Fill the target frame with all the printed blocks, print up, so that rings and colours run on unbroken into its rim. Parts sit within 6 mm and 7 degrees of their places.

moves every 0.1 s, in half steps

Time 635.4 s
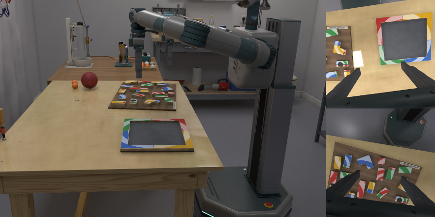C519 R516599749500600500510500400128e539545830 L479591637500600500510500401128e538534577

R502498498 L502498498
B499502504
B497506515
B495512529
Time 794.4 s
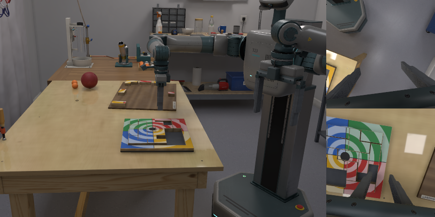C519 R505632640500600499494501600053e502565726 L597591498500600500558500419128e679543508

R496500671e538498658
R496500671e550498659
R498500671e562500658
R498500671
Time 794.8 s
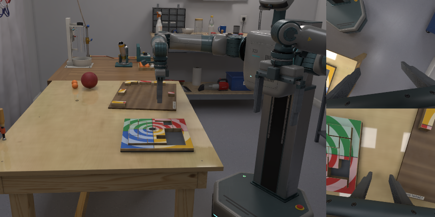C519 R504632665500600499494501600053e510564754 L596591498500600500558500419128e679543508

R498500669
R498498669
R498498669
R498498669
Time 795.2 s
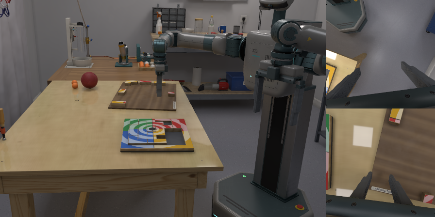C519 R504632693500600499494501600053e526565780 L596591498500600500558500419128e679543508

R498500667
R496498667502502500500
R496498667
R496498667e615502580
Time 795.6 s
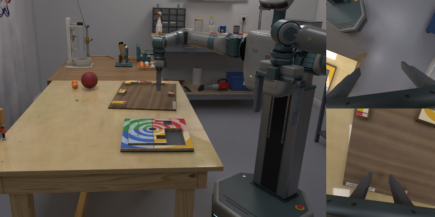C519 R503632722500600499494501600053e546565799 L596591498500600500558500419128e679543508

R498498667e615506568 Le498504500
R498498667e608508557
R498498667e601504546
R498500667e590502537
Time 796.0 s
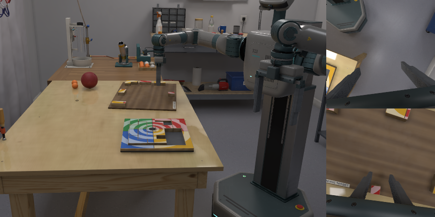C519 R502632754500600499495501600053e566566810 L596591498500600500558500419128e679543508

R498500667e581502530
R498498667e570502522
R499498665e556502517
R498498657e547498514
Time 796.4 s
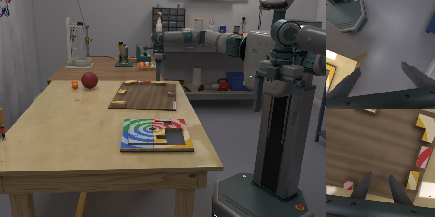C519 R501632782501600499495501600053e580566815 L596591498500600500558500419128e678543508

R499500645e533498508
R497502625e518502504
R498506604
R499516578502500500500
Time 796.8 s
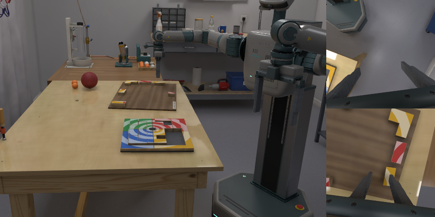C519 R501633805500600499495501600053e585566816 L596591499500600500558500419128e678543508

R500522554
R500522532
R500516516
R501508506
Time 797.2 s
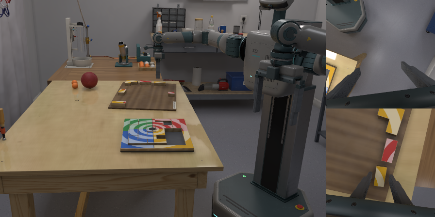C519 R500637812501600500495500600053e585567816 L596591499500600500558500419128e678543508

hold
hold
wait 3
R500496498
hold
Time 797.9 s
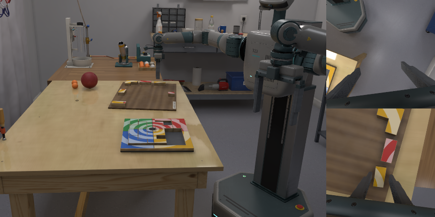C519 R500638812500600500495500600053e585566816 L596591499500600500558500419128e678543508

hold
R502508496
R502520496
R502536496
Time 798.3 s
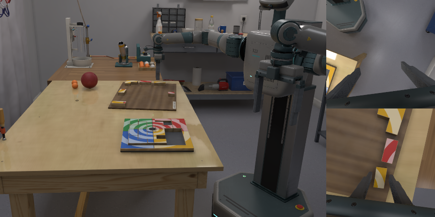C519 R500640812501600500495500600053e585567816 L596591498500600500558500419128e678543508

R500544496
R500540498e492510499
R502528498e496512500 Le498500500
R502514500
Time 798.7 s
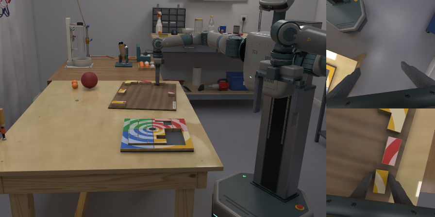C519 R500646811501600500495500600053e584568816 L596591499500600500558500419128e678544509

hold
hold
hold
R502498500500500500473
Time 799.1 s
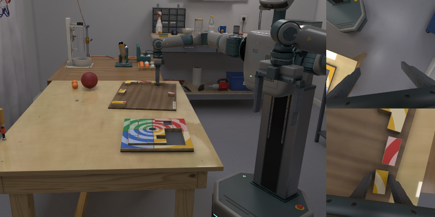C519 R500647811501600500495500600052e584568816 L596591498500600500558500419128e678543508

hold
hold
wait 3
R502486500
R502468500
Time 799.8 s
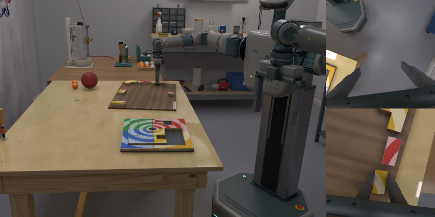C519 R500646812501600500495500600038e584568816 L596591498500600500558500419128e678543508

R502442498
R503426492500498500500
R505434476500490500500e502492500
R506456452500480500500e498498500
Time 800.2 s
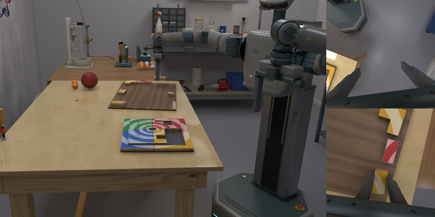C519 R500636810500600500493500600038e585566816 L596591499500600500558500419128e678543508

R508480416500464500500e494500499
R508492382500452500500e486498496
R512496350500442500500e473500493
R514496334498438500500e457500489
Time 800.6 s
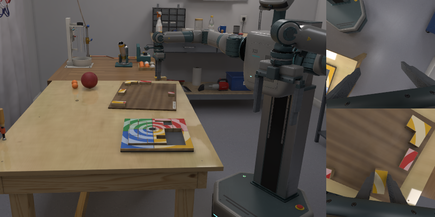C519 R501634793500600501469499595038e583566815 L596591499500600500558500419128e678543508

R515498327498436498500e445502485
R515498325496436498500e430498480
R515498323498436498500e417500472
R515498323498434500500e404500462
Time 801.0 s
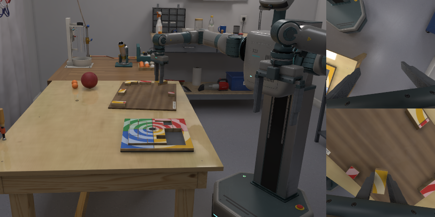C519 R503634764500600501436499577038e572566812 L596591498500600500558500419128e678543508

R515498323498434500500
R515498323498434500500
R515498323496434500500
R515498323498436500500
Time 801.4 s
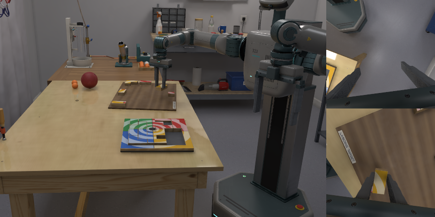C519 R505634734500600501412499547038e553565803 L596591498500600500558500419128e678543508

R515498325498436498500
R515498325498436498500
R515498325498434500500e368498374
R515498325498434500500e376496360
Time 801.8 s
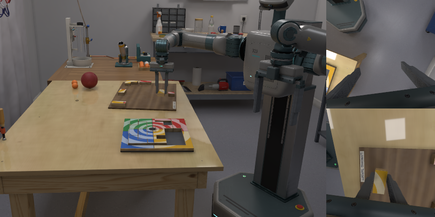C519 R507634704501600501401501511038e530566785 L596591498500600500558500419128e679543508

R515496325498434500500e383494349
R515498325498436500500e394498338
R515498325498436500500e409500332
R515498325498436500500e420500325
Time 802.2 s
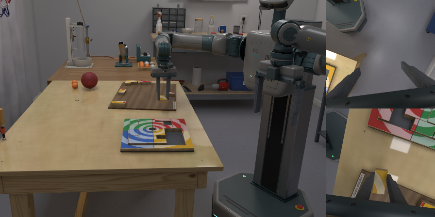C519 R510634674501600501404501472038e512565758 L596591498500600500558500419128e679543508

R515496327498436502500e437500321
R515496327498436502500e451498321
R515498327498434502500e463500320
R515498325498434500500e475502320
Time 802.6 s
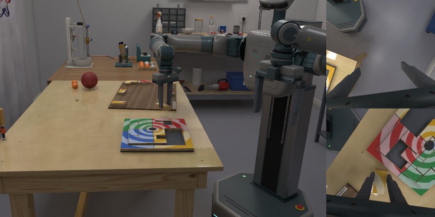C519 R512634644501600501421501438038e502564728 L596591498500600500558500419128e679543508

R515498325498436500500e491502322
R515498327498436500500e503504325
R514498328498436502500e514504328
R512496332496436502500e526504336
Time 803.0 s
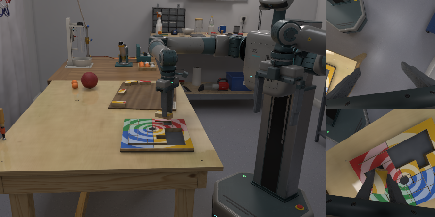C519 R514634614501600501450502413038e502565697 L596591498500600500558500419128e679543508

R510498344496436502500e532504347
R509498360498438502500e539504362
R508504384498442502500e538506384
R505512406498450502500
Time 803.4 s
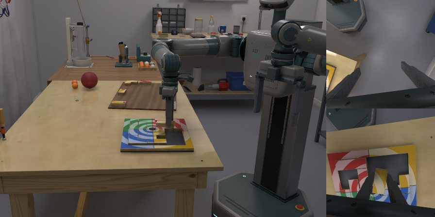C519 R516634591501600501481501402038e508565673 L597591498500600500558500419128e679543508

R502524434498460502500
R501532458498472502500
R499530478498484502500
R499520490
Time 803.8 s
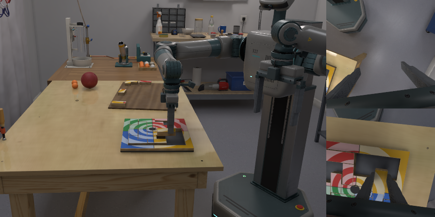C519 R517639579500600501505501400038e512567664 L597591498500600500558500419128e679543508

R498508500498498500500
R500502502
hold
hold
